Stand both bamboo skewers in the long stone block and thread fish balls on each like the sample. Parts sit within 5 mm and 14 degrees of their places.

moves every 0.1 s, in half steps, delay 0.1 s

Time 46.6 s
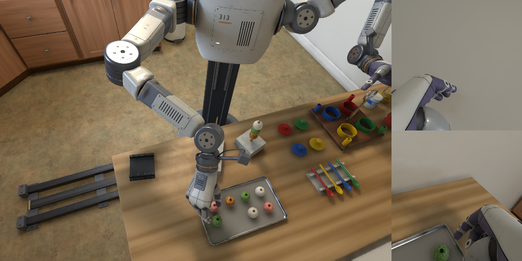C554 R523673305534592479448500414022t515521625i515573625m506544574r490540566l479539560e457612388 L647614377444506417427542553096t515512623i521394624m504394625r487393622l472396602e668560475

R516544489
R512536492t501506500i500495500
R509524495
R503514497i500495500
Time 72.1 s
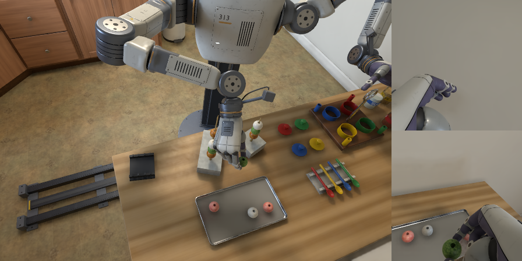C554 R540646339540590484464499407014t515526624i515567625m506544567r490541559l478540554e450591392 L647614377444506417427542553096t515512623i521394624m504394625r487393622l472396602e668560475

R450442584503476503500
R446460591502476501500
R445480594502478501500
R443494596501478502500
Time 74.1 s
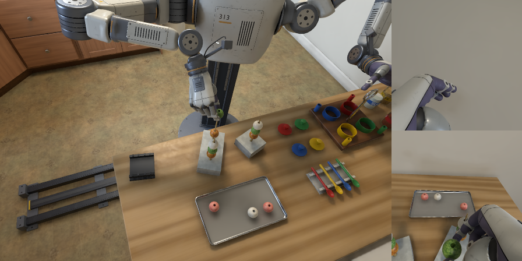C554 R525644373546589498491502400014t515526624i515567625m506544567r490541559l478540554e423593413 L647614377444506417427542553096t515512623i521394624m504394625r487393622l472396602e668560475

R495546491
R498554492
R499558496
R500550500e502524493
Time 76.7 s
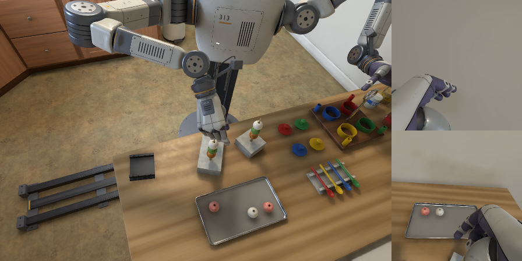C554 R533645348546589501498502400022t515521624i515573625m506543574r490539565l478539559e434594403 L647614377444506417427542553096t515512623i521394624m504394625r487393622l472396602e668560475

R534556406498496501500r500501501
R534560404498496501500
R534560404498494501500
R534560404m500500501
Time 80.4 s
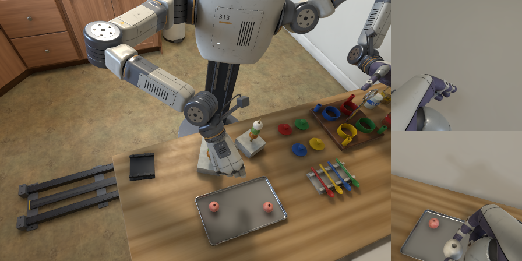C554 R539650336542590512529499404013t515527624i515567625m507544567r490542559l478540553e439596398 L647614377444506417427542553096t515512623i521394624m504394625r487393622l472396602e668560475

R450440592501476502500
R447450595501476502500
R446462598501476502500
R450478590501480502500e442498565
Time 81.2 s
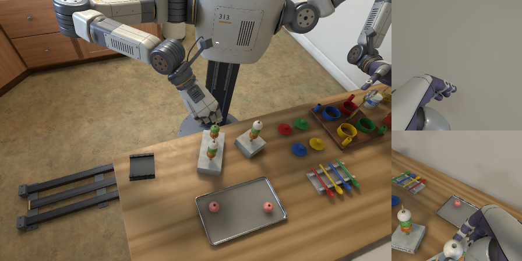C554 R521637368535591521553500415013t515527624i515567625m507544567r490542559l478540553e418595419 L647614377444506417427542553096t515512623i521394624m504394625r487393622l472396602e668560475

hold
hold
R511502507503500497500
R521506513507500496500
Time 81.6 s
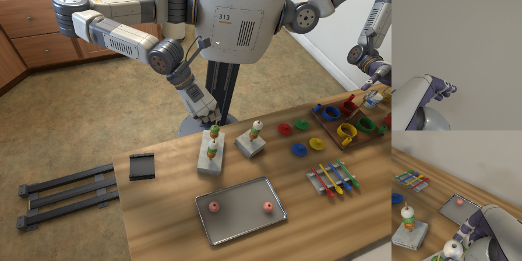C554 R521638369535591522553500415013t515527624i515567625m507544567r490542559l478540553e419595419 L647614377444506417427542553096t515512623i521394624m504394625r487393622l472396602e668560475

R522510512507500496500
R517512507505500496500
R510514505
R503518503
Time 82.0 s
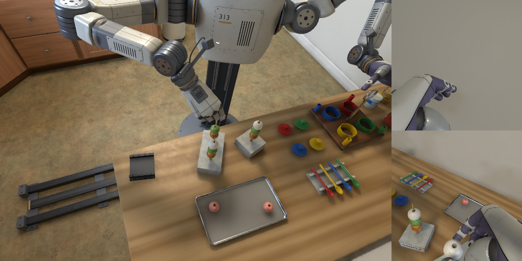C554 R525640371538589526553502415013t515527624i515567625m507544567r490542559l478540553e420596417 L647614377444506417427542553096t515512623i521394624m504394625r487393622l472396602e668560475

R500522500
R500526500
R500534500
R499542502
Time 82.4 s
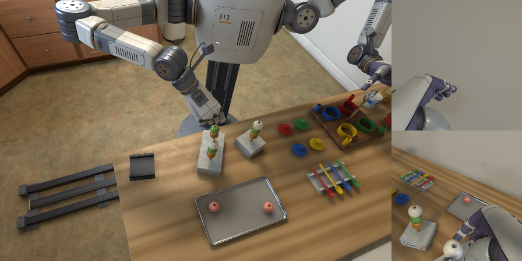C554 R525644371538589526553502415013t515527624i515567625m507544567r490542559l478540553e420598417 L647614377444506417427542553096t515512623i521394624m504394625r487393622l472396602e668560475

R498538501
R498532501e498504501
R500524500e503502497
R500518500
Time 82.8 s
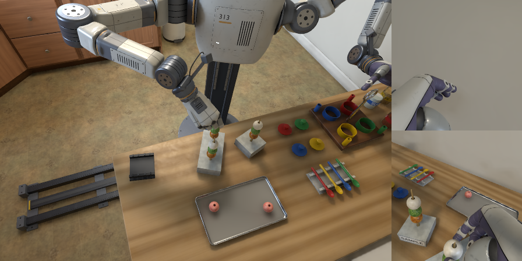C554 R525652371538589526553502415013t515527624i515567625m507544567r490542559l478540553e420600416 L647614377444506417427542553096t515512623i521394624m504394625r487393622l472396602e668560475

R500512500
R500508500
hold
hold
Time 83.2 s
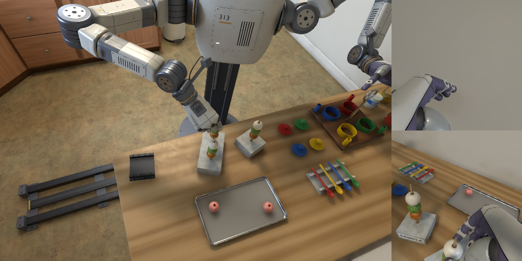C554 R525654371538589526553502415013t515527624i515567625m507544567r490542559l478540553e420601416 L647614377444506417427542553096t515512623i521394624m504394625r487393622l472396602e668560475

hold
R500498500t500503500i500497500
Rt501500500i500499500
R500496500t500498500i500502500
R500492500t500496500i500504500
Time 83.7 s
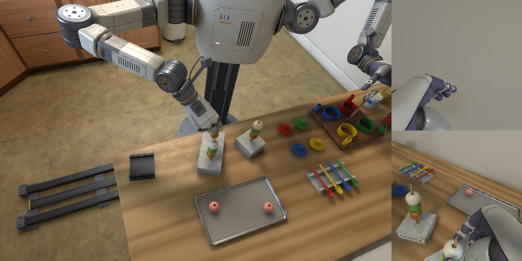C554 R525654371538589526553502415014t515527624i515568626m507544567r490542559l478540553e420601416 L647614377444506417427542553096t515512623i521394624m504394625r487393622l472396602e668560475

R500472500t500489500i500511500m500500502r500500502l500500502
R498448499t500489500i500510500r500500503l500499504
R493420498t500492500m500499505r500501503
R486404494m500499505r500500502l501499503
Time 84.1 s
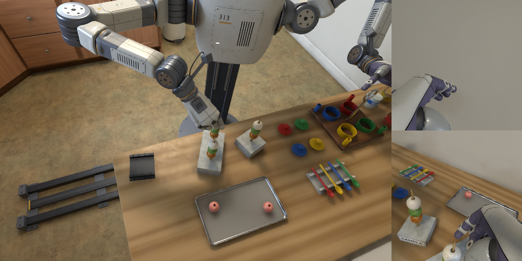C554 R525647371538589526553502415030t515516625i515578626m507544568r490542561l478540556e419598417 L647614377444506417427542553096t515512623i521394624m504394625r487393622l472396602e668560475

R472400490m500500505r500500502l501500502e490466522
R462408484e489470524
R462428484r500500502l500500501
R469448486r500499501l500500501
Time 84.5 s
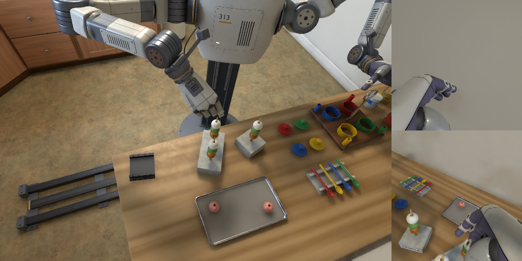C554 R519627369538589526553502415032t515514624i515579626m507544574r490542564l479539559e417592422 L647614377444506417427542553096t515512623i521394624m504394625r487393622l472396602e668560475

R483472493r500499501
Rr500499501
hold
Rr500499501
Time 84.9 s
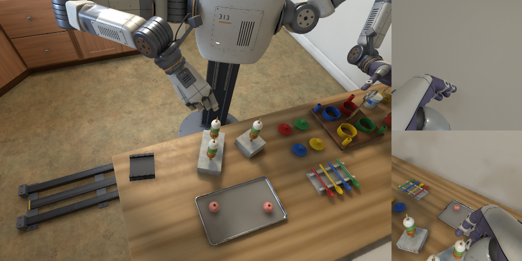C554 R516622368538589526553502415032t515514624i515579626m507544574r490541565l479539559e417591423 L647614377444506417427542553096t515512623i521394624m504394625r487393622l472396602e668560475

hold
hold
hold
hold
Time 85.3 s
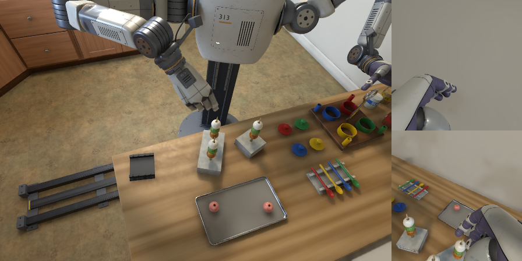C554 R516622368538589526553502415032t515514624i515579626m507544574r490540566l479539559e417592422 L647614377444506417427542553096t515512623i521394624m504394625r487393622l472396602e668560475

hold
hold
hold
hold
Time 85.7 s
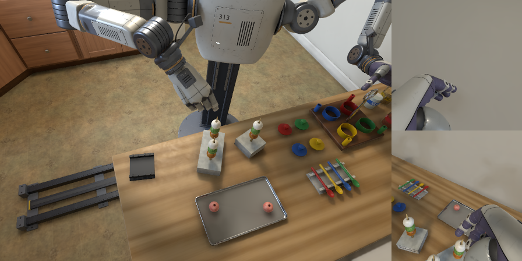C554 R516622368538589526553502415032t515514624i515579626m507544574r490540566l479539559e417592422 L647614377444506417427542553096t515512623i521394624m504394625r487393622l472396602e668560475

done
